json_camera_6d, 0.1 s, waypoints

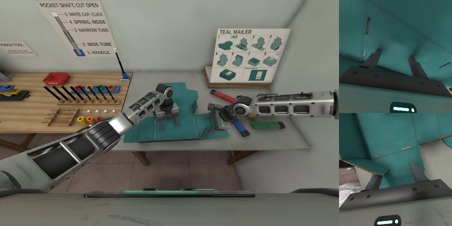R 201 61 601, -37 41 83, 1 -89 45, 72. L -4 68 623, 9 77 63, 95 -25 18, 76. Base. Head 0 55. Camera 1325, 0 -58 -82
{"right": {"position": [0.201, 0.061, 0.601], "rotation": [-0.929, -0.172, -0.327, 0.009, -0.894, 0.447], "gripper": 0.072}, "left": {"position": [-0.004, 0.068, 0.623], "rotation": [-0.297, -0.581, 0.758, 0.951, -0.254, 0.178], "gripper": 0.076}, "base": [0.000, 0.000, 0.000], "head": [-0.001, 0.960]}

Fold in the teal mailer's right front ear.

{"right": {"position": [0.158, 0.045, 0.611], "rotation": [-0.925, -0.171, -0.339, -0.068, -0.804, 0.591], "gripper": 0.072}, "left": {"position": [-0.005, 0.078, 0.632], "rotation": [-0.287, -0.580, 0.762, 0.954, -0.245, 0.173], "gripper": 0.076}, "base": [0.000, 0.000, 0.000], "head": [-0.019, 0.944]}
